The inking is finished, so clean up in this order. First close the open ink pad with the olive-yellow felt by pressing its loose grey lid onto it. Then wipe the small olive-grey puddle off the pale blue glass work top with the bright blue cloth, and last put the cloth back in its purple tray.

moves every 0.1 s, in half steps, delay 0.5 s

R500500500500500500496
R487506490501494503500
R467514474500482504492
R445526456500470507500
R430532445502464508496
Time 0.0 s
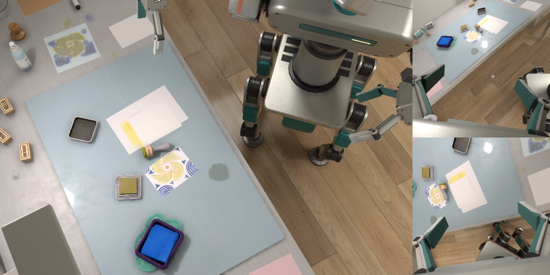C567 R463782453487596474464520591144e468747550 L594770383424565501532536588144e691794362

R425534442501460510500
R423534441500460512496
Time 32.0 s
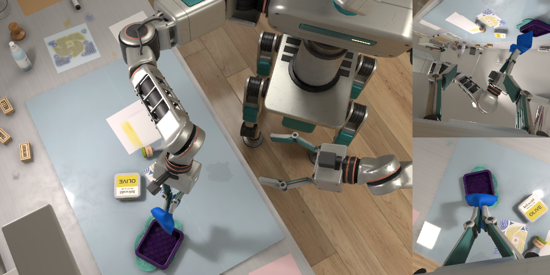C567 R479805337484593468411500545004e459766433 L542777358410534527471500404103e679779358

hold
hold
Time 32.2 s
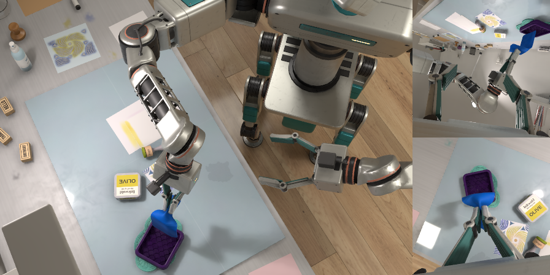C567 R479805337484593468411500545004e459766433 L542777358410534527471500404103e679779358

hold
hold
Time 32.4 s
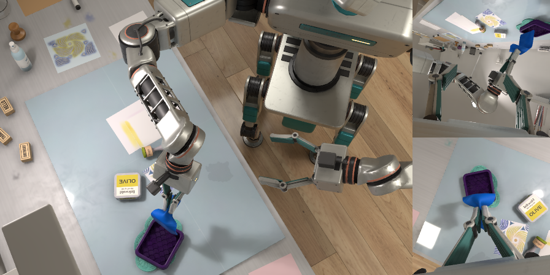C567 R479805337484593468411500545004e459766433 L542777358410534527471500404103e679779358

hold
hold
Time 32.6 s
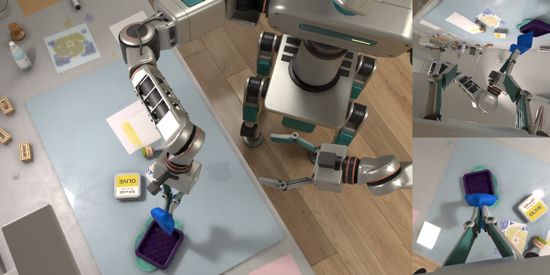C567 R479805337484593468411500545004e459766433 L542777358410534527471500404103e679779358

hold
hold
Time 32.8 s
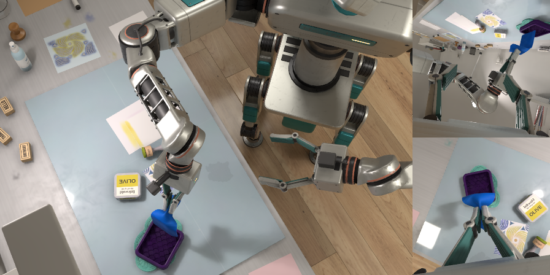C567 R479805337484593468411500545004e459766433 L542777358410534527471500404103e679779358

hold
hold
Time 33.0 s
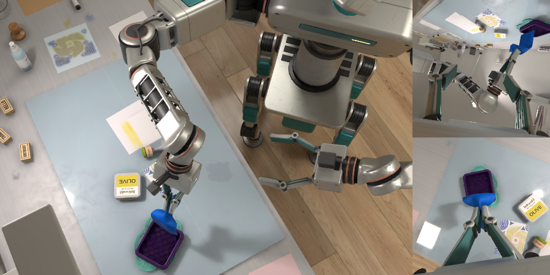C567 R479805337484593468411500545004e459766433 L542777358410534527471500404103e679779358

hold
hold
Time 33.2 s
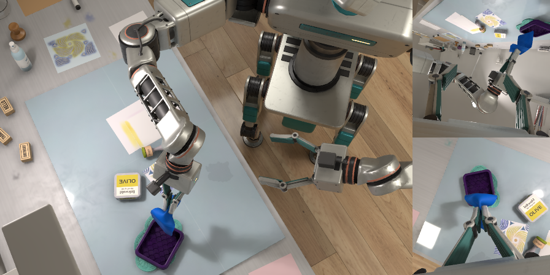C567 R479805337484593468411500545004e459766433 L542777358410534527471500404103e679779358

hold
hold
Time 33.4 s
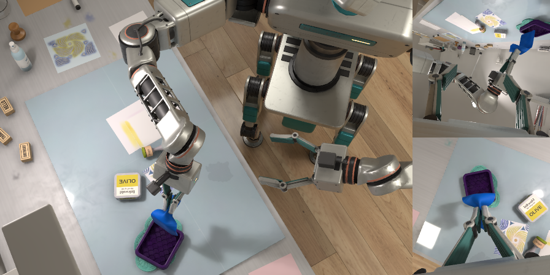C567 R479805337484593468411500545004e459766433 L542777358410534527471500404103e679779358

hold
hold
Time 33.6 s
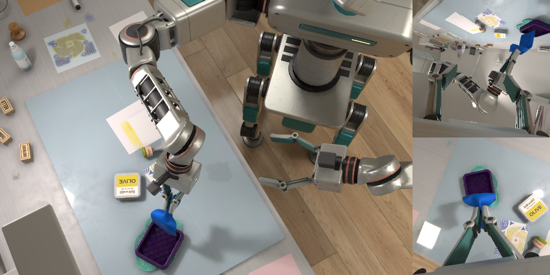C567 R479805337484593468411500545004e459766433 L542777358410534527471500404103e679779358

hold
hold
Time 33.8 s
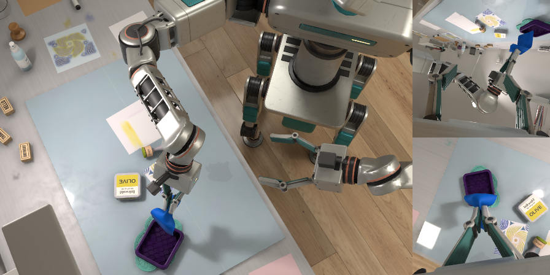C567 R479805337484593468411500545004e459766433 L542777358410534527471500404103e679779358

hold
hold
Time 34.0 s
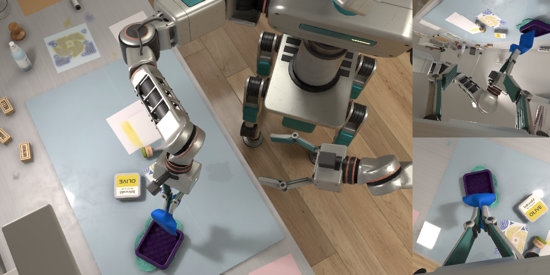C567 R479805337484593468411500545004e459766433 L542777358410534527471500404103e679779358

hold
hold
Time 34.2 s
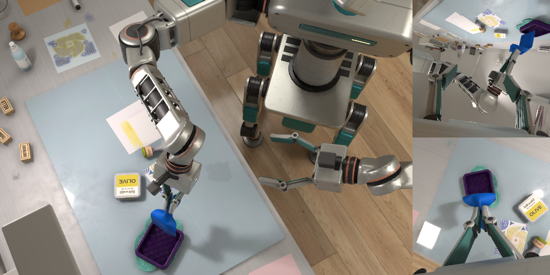C567 R479805337484593468411500545004e459766433 L542777358410534527471500404103e679779358

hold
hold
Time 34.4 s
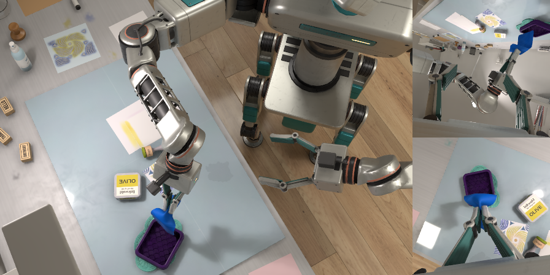C567 R479805337484593468411500545004e459766433 L542777358410534527471500404103e679779358

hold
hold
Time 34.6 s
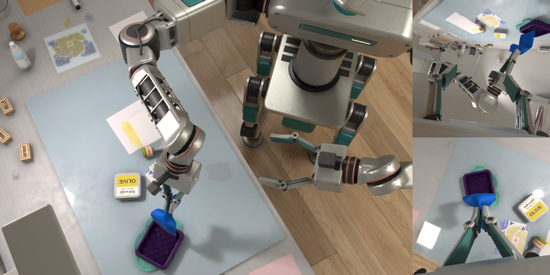C567 R479805337484593468411500545004e459766433 L542777358410534527471500404103e679779358

R503522502500494500500
R507542504500488500500
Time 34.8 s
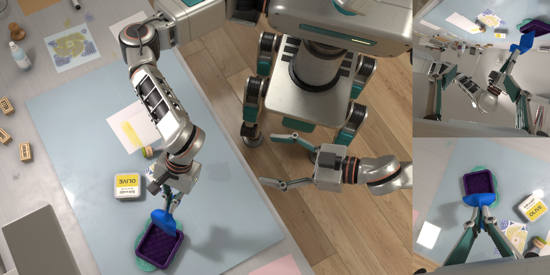C567 R479805337484593468411500545004e459766433 L542777358410534527471500404103e679779358

R504564500500486500500
R501568491500486500500
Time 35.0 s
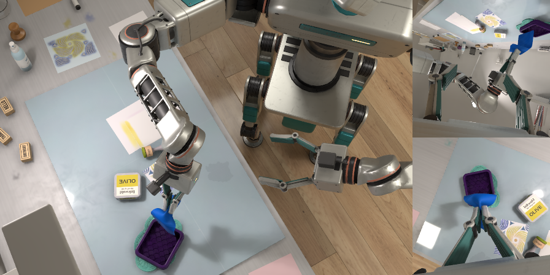C567 R479805337484593468411500545004e459766433 L542777358410534527471500404103e679779358

R492568479500490500500
R483562465
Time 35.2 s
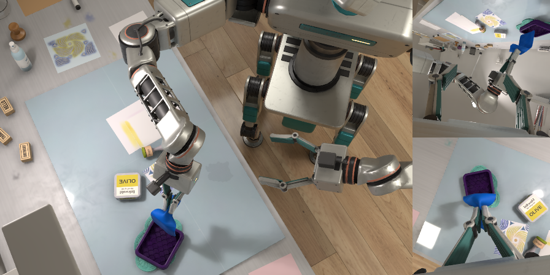C567 R479805337484593468411500545004e459766433 L542777358410534527471500404103e679779358

R479554457
R478546455
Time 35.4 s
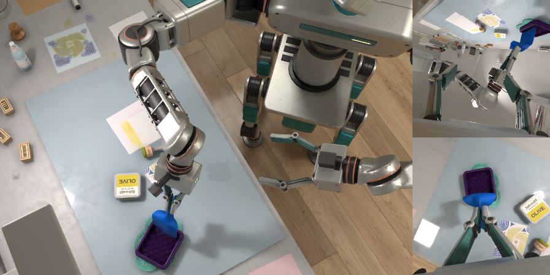C567 R480811337485593467409500541004e458770434 L542777358410534527471500404103e679779358

R478540455
R477536456
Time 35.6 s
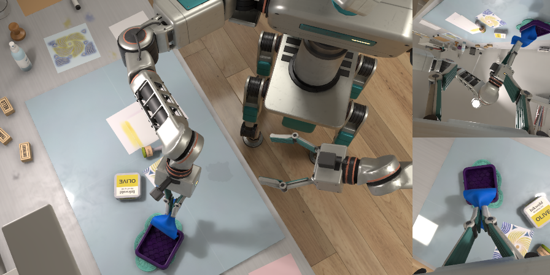C567 R480816336486593467407499538004e458772434 L542777358410534527471500404103e680779358

R477532456
R479530460498500499532
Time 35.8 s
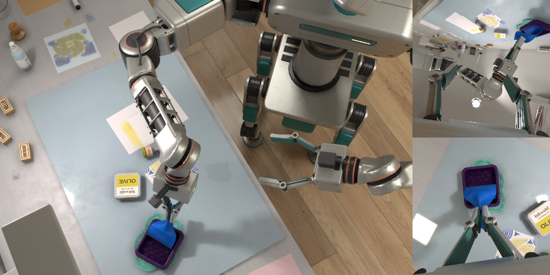C567 R478821333487594467407500537004e459775433 L542777358410534527471500404103e680779358

R486518473
hold
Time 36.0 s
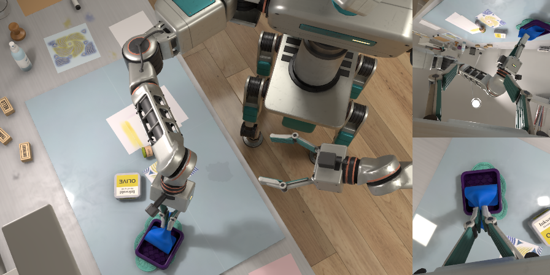C567 R475826328487594467407500537004e462778430 L542777358410534527471500404103e680779358

R498502496
hold
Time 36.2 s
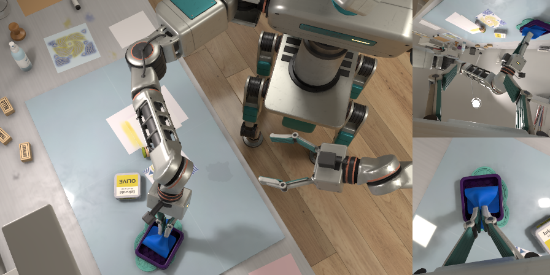C567 R474829325487594467407500537004e463778428 L542777358410534527471500404103e679779358

hold
R500500500
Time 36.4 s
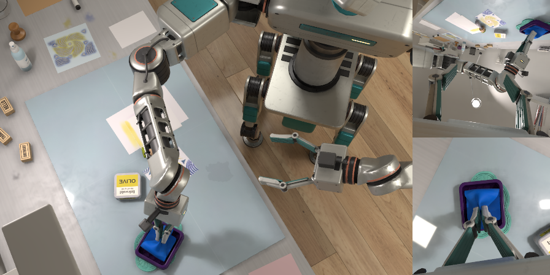C567 R472831322487594467407500537008e465780426 L542777358410534527471500404103e680779358

hold
hold
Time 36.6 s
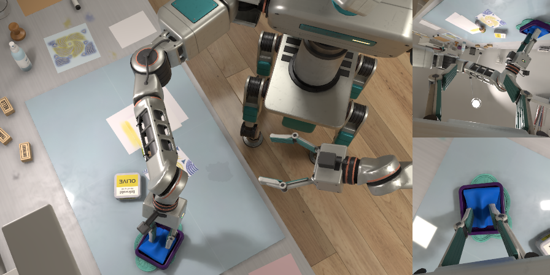C567 R471832321487593467407500537036e466780425 L542777358410534527471500404103e680779358

hold
R501470503
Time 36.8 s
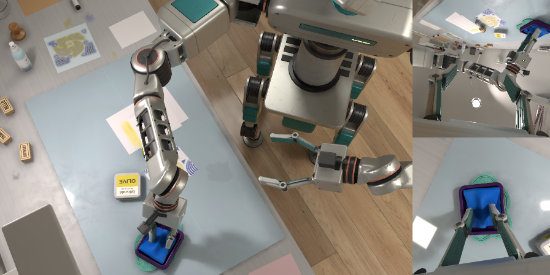C567 R471832321487593467407500537036e466780425 L542777358410534527471500404103e680779358

R501436505
R504396509
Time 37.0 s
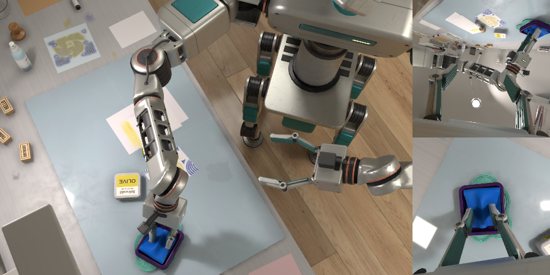C567 R472832321487593467407500537036e466780425 L542777358410534527471500404103e680779358

R505378515500500500516e504438498
R510376527
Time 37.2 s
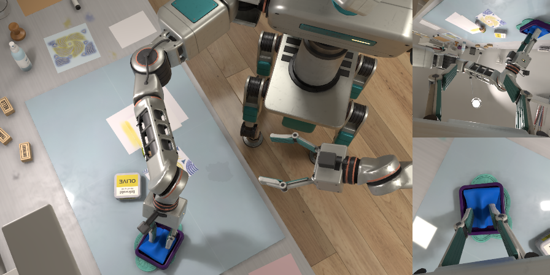C567 R472832321487593466407500537036e466780425 L542777358410534527471500404103e679779358

R514384540502500501534
R518404552
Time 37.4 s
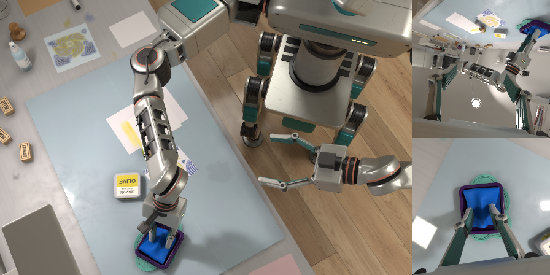C567 R472827321487593466407500537036e466778425 L542777358410534527471500404103e679779358

R517428554
R513462538
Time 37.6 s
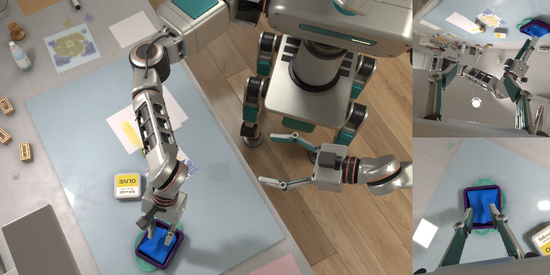C567 R472820322487593466407500537036e466775425 L542777358410534527471500404103e680779358

R505484519501500498500
hold
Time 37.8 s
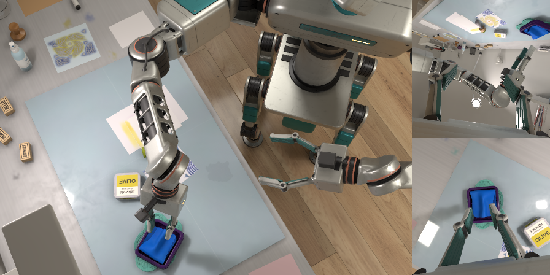C567 R473806325487593466407500537056e465767427 L542777358410534527471500404103e679779358

hold
hold
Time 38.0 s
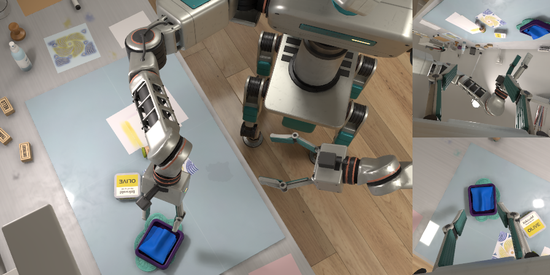C567 R474800329486593466407500537070e464765428 L542777358410534527471500404103e679779358

hold
hold
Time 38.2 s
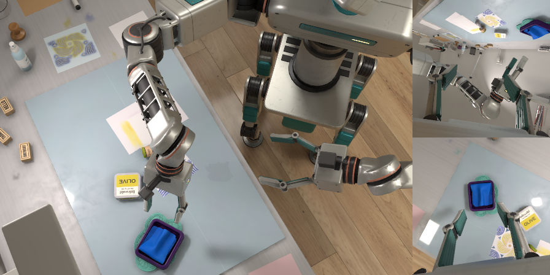C567 R475797332486593466407500537070e462762431 L542777358410534527471500404103e679779358

hold
hold
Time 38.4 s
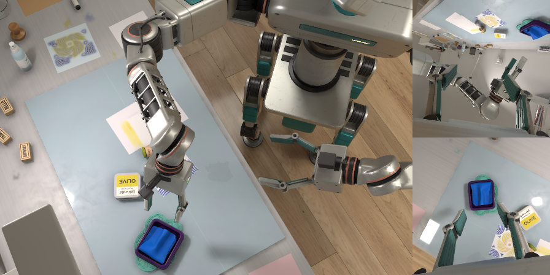C567 R476797332487593466407500537070e462762431 L542777358410534527471500404103e679779358

hold
hold
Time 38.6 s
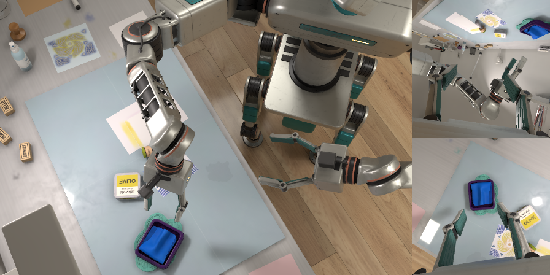C567 R476796332487593466407500537070e462762431 L542777358410534527471500404103e679779358

hold
hold
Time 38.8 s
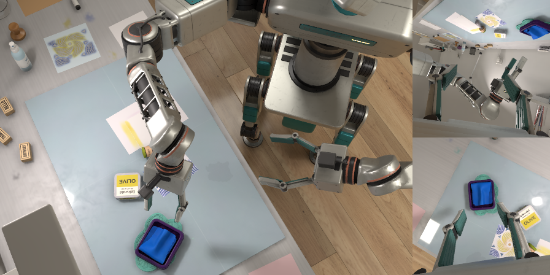C567 R476797332487593467407500537070e462762431 L542777358410534527471500404103e679779358

hold
hold
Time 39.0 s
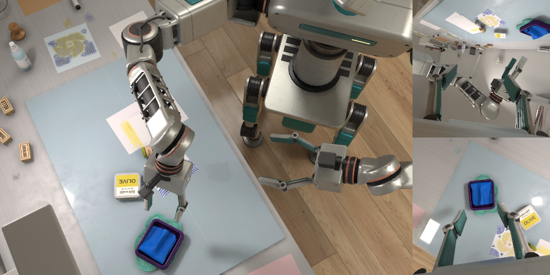C567 R476797332487593467407500537070e462762431 L542777358410534527471500404103e679779358

hold
hold
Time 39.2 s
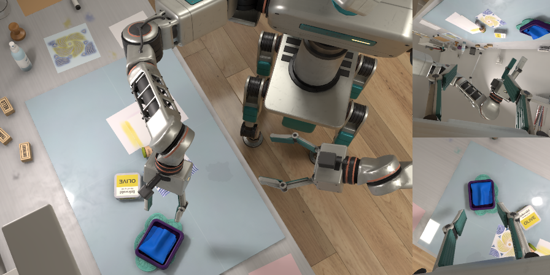C567 R476797332487593467407500537070e462762431 L542777358410534527471500404103e679779358

hold
hold
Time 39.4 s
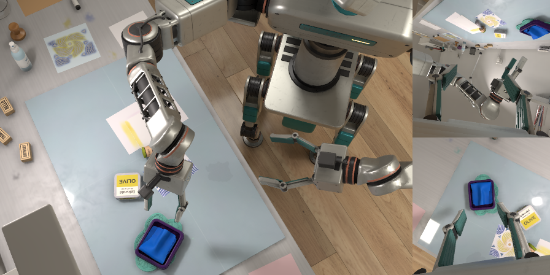C567 R476797332487593467407500537070e462762431 L542777358410534527471500404103e679779358

hold
hold
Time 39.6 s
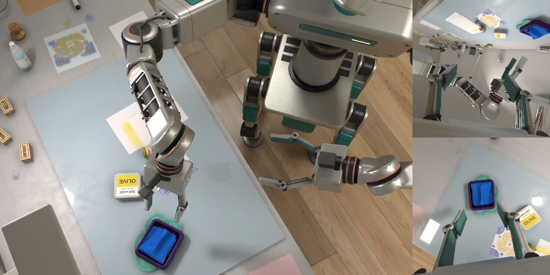C567 R476797332487593467407500537070e462762431 L542777358410534527471500404103e679779358

done
